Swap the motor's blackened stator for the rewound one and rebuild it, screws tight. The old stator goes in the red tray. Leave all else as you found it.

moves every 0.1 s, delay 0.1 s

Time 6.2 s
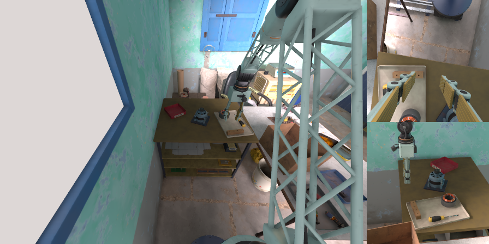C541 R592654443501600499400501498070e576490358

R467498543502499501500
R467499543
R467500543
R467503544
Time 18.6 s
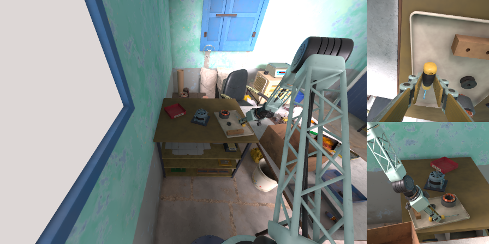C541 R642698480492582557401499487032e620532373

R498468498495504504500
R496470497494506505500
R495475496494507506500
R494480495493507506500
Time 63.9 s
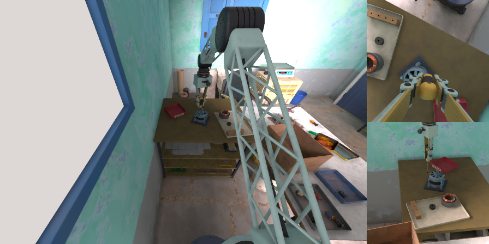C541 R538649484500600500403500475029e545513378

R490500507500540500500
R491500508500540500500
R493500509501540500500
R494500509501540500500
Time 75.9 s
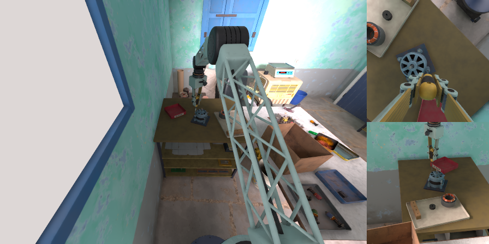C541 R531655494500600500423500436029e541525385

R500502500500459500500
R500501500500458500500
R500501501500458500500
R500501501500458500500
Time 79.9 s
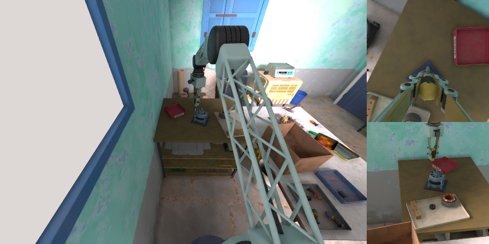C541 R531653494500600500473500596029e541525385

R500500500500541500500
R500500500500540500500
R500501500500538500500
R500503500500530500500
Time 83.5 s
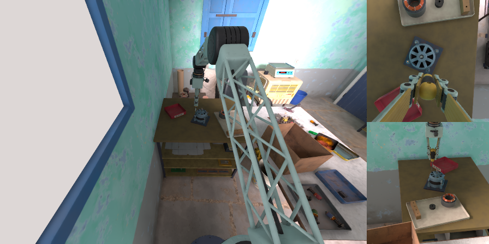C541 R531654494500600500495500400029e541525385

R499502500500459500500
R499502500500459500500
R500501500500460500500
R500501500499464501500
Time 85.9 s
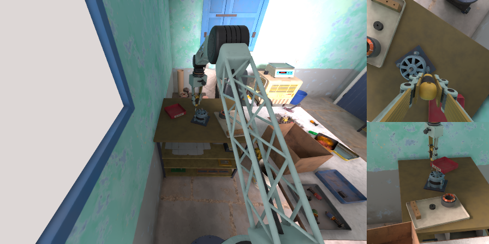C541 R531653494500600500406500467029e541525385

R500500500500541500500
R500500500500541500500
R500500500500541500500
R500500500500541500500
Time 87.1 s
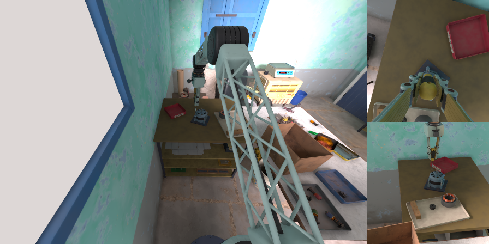C541 R531653494500600500493500600029e541525385

R500500500501540500500
R500501500500536500500
R500504501500527500500
R500505500500516500500
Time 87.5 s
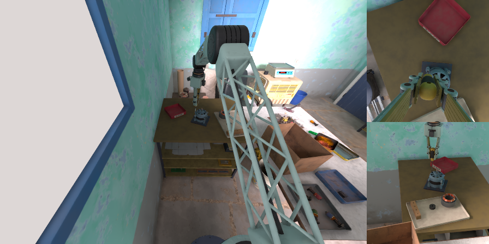C541 R530653494500600500549500587029e541525385

R500502499500507500500
hold
hold
R500502501499483500500
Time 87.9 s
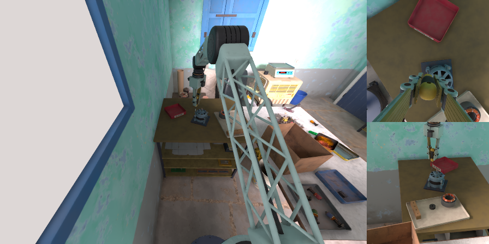C541 R531654494500600501562499579029e541525385

R500502500500466500500
R500502500500459500500
R500502500500459500500
R500502500499458500500
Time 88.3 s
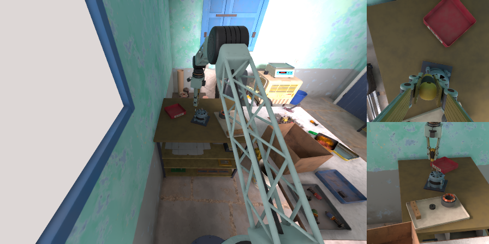C541 R531654494500600501527499596029e541525385

R500502500499458500500
R500502500500459500500
R500502500500459500500
R500502500500458500500
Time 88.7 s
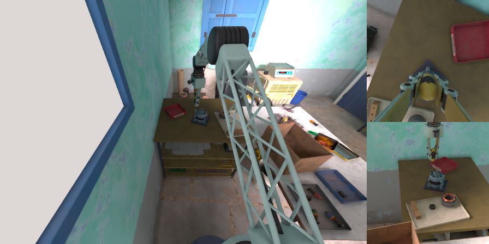C541 R531654494500600500467500595029e541525385

R500502500500458500500
R500502500500459500500
R500502500500459500500
R500502500499459500500
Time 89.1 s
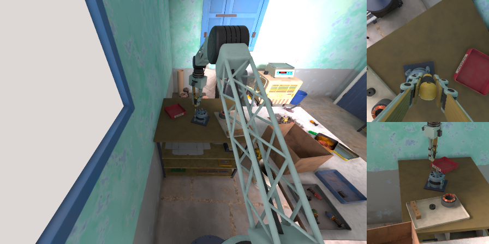C541 R531654494500600501419500559029e541525385

R500502500499458500500
R500502500500458500500
R500502500500459500500
R500502500500459500500
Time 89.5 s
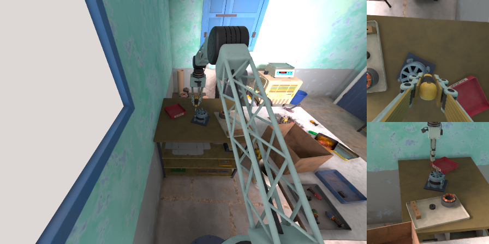C541 R531654494500600500400500502029e541525385

R500502501499459500500
R500502500500458500500
R500502500500458500500
R500502500500459500500
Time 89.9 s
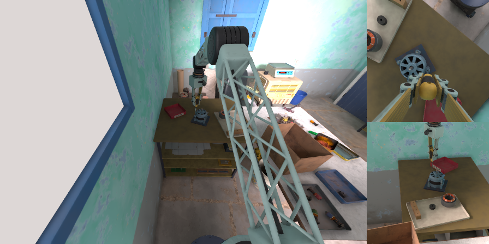C541 R531654494500600500417500444029e541525385

R500502501500459500500
R500502501500459500500
R500502500500459500500
R500501500500458500500
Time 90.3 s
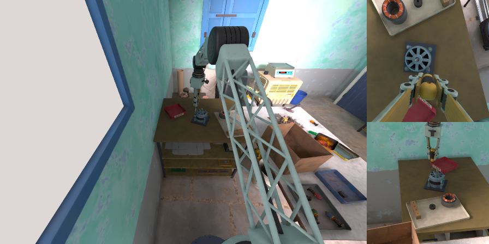C541 R531654494500600500464500407029e541525385

R500501500500458500500
R500502500500459500500
R500502500500459500500
R500502500500459500500
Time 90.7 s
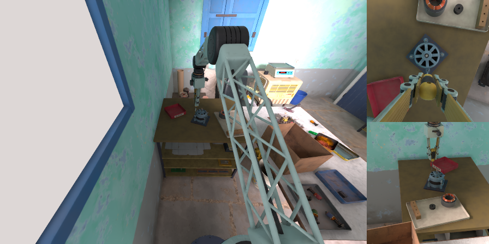C541 R531654494500600500524500403029e541525385

R499502501499459500500
R499502501499464500500
R500502500500475500500
R500501499500487500500
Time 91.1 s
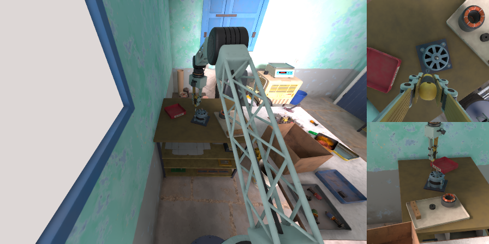C541 R531654494500600500574499433029e541526385

R500498500500499501500
R500496501499511501500
R500495500500525500500
R500497500500536500500
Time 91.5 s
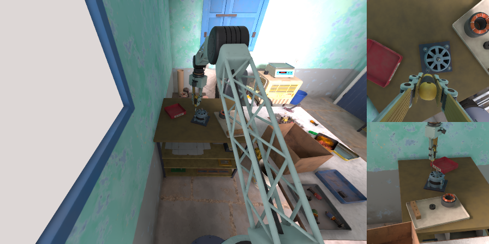C541 R531653494500600500576500436029e541525385

R500498499500540500500
R500499500500541500500
R500500500500541500500
R500501500500540500500
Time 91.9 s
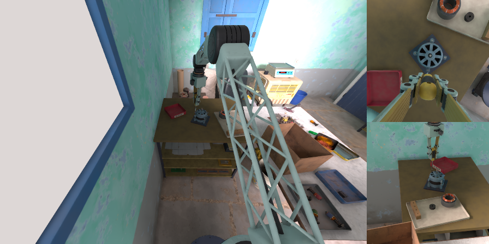C541 R531653494500600500529500404029e541524385

R500501499500540500500
R500500500500541500500
R500500500500540500500
R500503500499532500500
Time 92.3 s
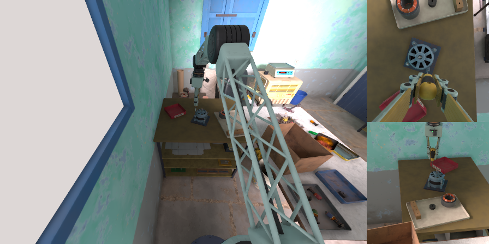C541 R531653494500600500469500405029e541524384

R500506500500522500500
R500505500500511500500
hold
hold
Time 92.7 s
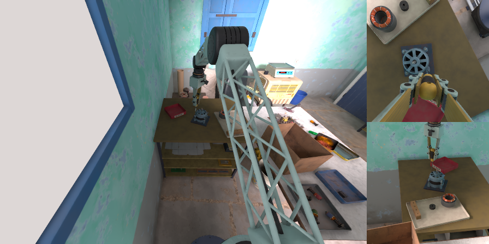C541 R531654494500600500438500421029e541525385

hold
R500502500500483500500
R500502500500466500500
R500502500500459500500
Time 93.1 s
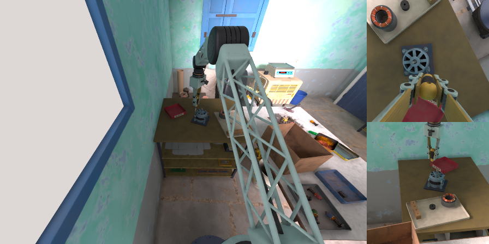C541 R531654494500600500445500416029e541525385

R500502501499458500500
R500502501500458500500
R500502500500458500500
R500502499500457500500
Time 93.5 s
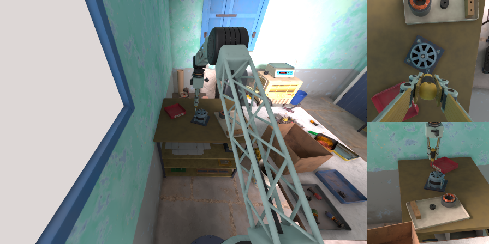C541 R531654494500600500503500400029e541526385

R500502500500457500500
R500502500500457500500
R500501500500457500500
R500501500500467500500
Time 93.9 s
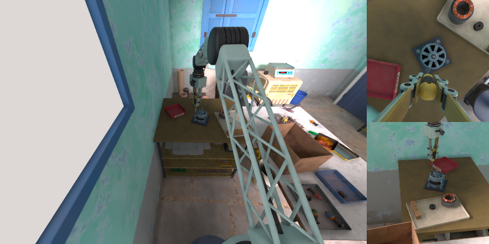C541 R531654494500600500561500421029e541526385

R500501500500484500500
hold
R500501500500499500500
hold
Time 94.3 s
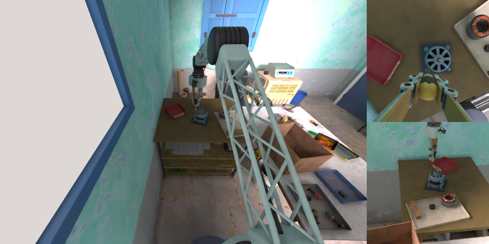C541 R531654494500600500581500442029e541525385

hold
R500498500500504500500
R500495500500510500500
R500491500500523500500
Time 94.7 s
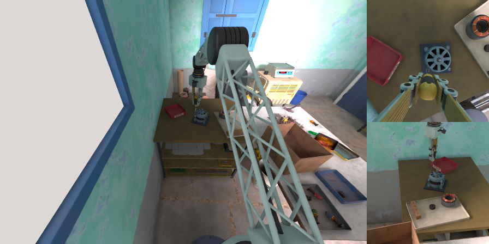C541 R531654494500600500580500441029e541525385

R499488500500535500500
R499490501500540500500
R499495503500541500500
R498499505500541500500
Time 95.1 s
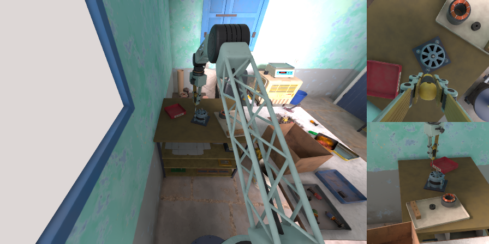C541 R531650494500600500546500411029e541524384

R497500506500541500500
R497500506500541500500
R497500508500541500500
R498500510500541500500
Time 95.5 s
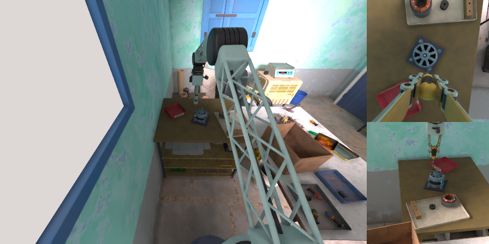C541 R530650496500600500486500401029e541526386

R498501510501541500500
R499501511501541500500
R499499513501541500500
R501500514500541500500
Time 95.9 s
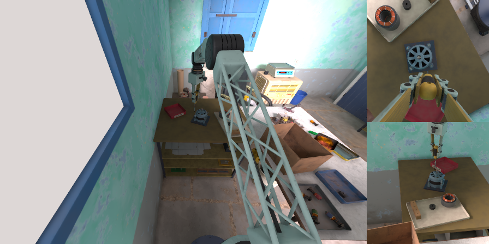C541 R529650501500600500431500428029e540532388

R502501513500541500500
R504501513501541500500
R505500513501541500500
R507500513501541500500
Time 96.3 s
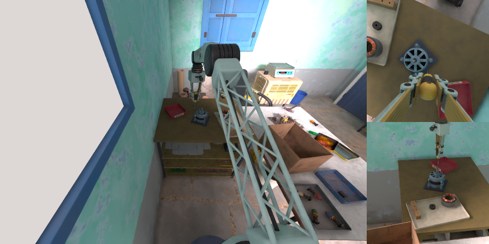C541 R530650506500600499402500481029e540540392

R508501511501541500500
R509501510501541500500
R509499509500541500500
R509500508500541500500
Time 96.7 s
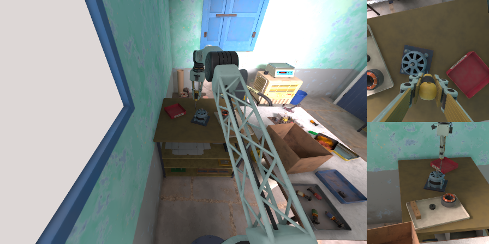C541 R533650511500600500409500541029e542547395

R509500506500541500500
R509500505501542500500
R508501505501542500500
R507500503500541500500
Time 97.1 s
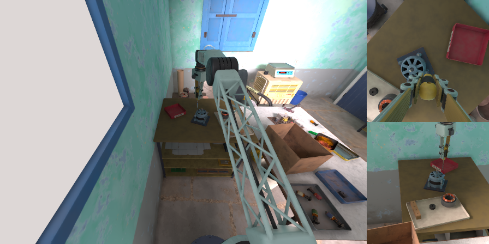C541 R537650514500600500450500587029e545552397

R506499502500541500500
R505501501500541500500
R503503501500541500500
R502506501500536500500
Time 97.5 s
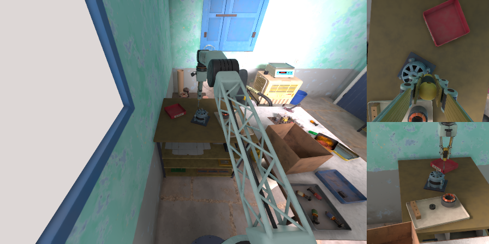C541 R539650515500600500510500600029e546555398

R501507501500528499500
R500505500500518499500
R499503500500508500500
hold
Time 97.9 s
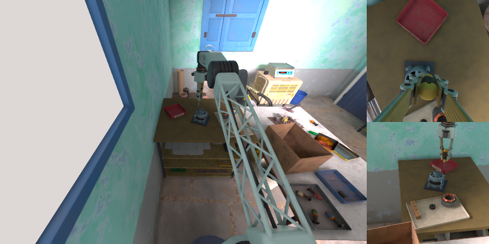C541 R540653515500600500551500586029e546556398

hold
R501502500
R501505500
R500507500
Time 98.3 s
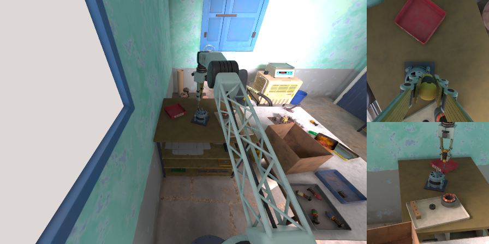C541 R540653515500600500552500585029e546556398

R499506500500499500500
R499503500500489500500
R500502500500480500500
R500502500500484500500
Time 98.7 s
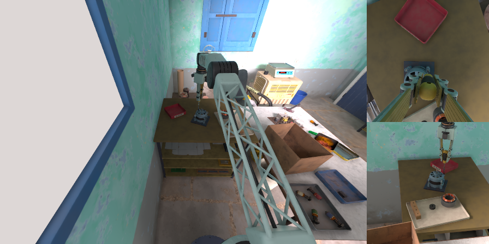C541 R540655515501600500546500589029e546557398

hold
hold
hold
R500501500500483500500
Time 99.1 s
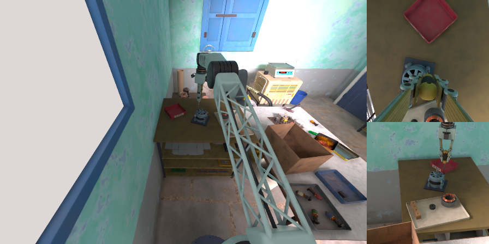C541 R540655515501600500534500594029e546557398

R500501500500466500500
R500501500500458500500
R500501500500458500500
R500501500500458500500
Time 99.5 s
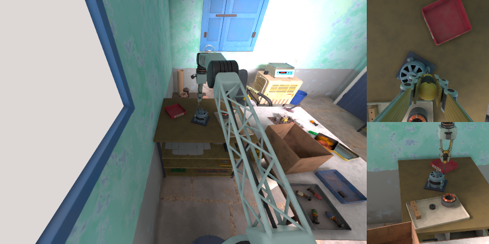C541 R540655515501600500495500600029e546556398

R500501500500459500500
R500501500500459500500
R500501500499459500500
R500501500499459500500
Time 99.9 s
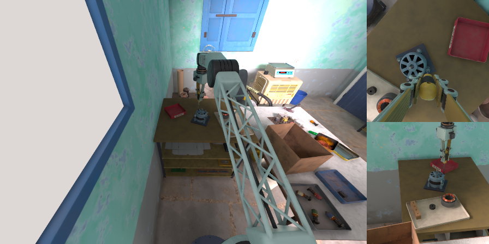C541 R540655515501600501438500578029e546555398

R500501500500460500500
R500501499500460500500
R500501500500459500500
R500501500499459500500
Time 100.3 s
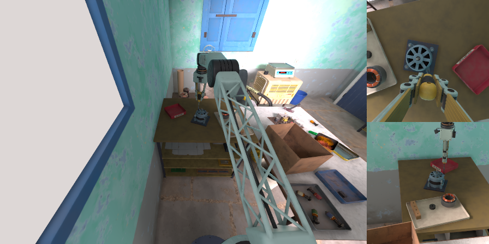C541 R540655515500600501404500529029e546555398

R500501500500459500500
R500501500500459500500
R500501500499459500500
R500501500499460500500
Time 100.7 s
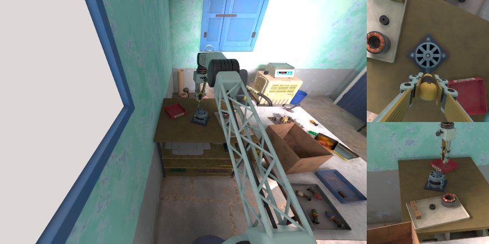C541 R540655515500600501405500468029e546555398

R500501500500460500500
R500501500500459500500
R500501500500459500500
R500501500500460500500
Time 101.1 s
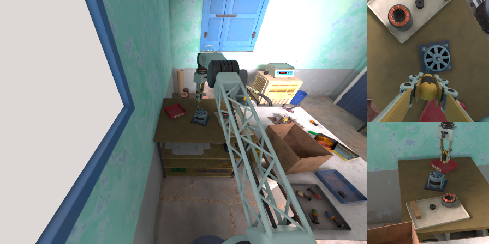C541 R540655515500600500441500419029e546556398

R500501500500459500500
R500501501499459500500
R500501500500460500500
R500501500500459500500
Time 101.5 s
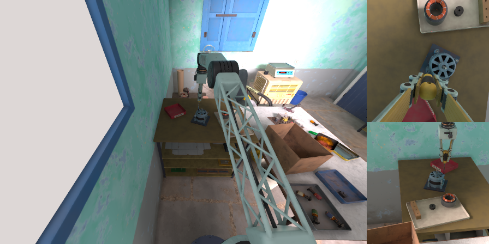C541 R540655515500600500498500400029e547557398

R500501500500459500500
R500501500500460500500
R500501500500460500500
R500501500500465500500
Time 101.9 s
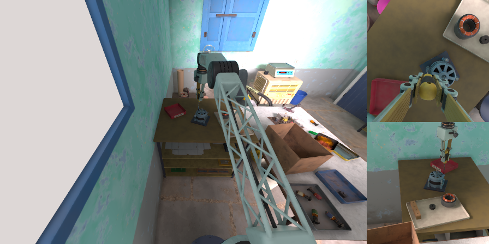C541 R540655515500600500556500417029e547556398

R500501501499477500500
R500500500
R500497500500502500500
R500495500500513500500
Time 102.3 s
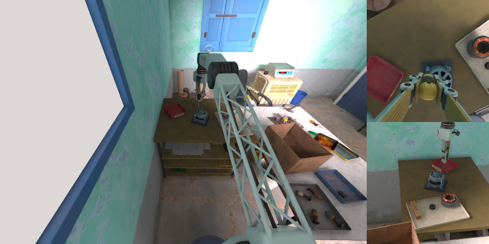C541 R540655515500600500581500442029e547557398

R500494500500528500500
R500498500500538500500
R500499499500541500500
R500498500500540500500
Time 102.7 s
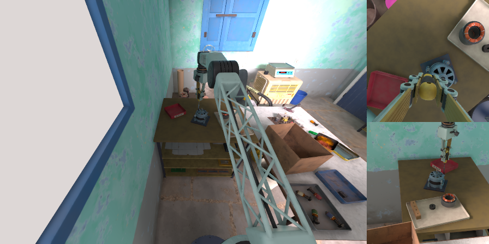C541 R540653515500600500555500417029e547556398

R500500500500540500500
R500500500500540500500
R500500500500540500500
R500500500500540500500
